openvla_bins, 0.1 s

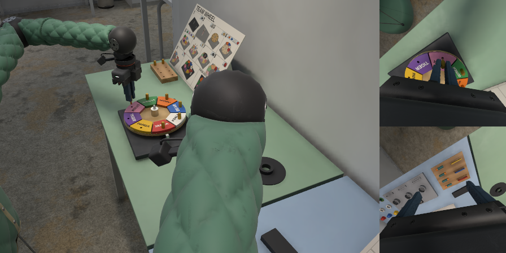R 46 145 504, 1 80 60, -15 -59 79, 110. L -211 -107 1158, 1 80 60, 41 -55 73, 11. Base. Camera 706, -1 -80 -60

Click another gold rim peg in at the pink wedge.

128 128 128 128 128 128 255 128 129 128 128 128 128 0 128 128 128
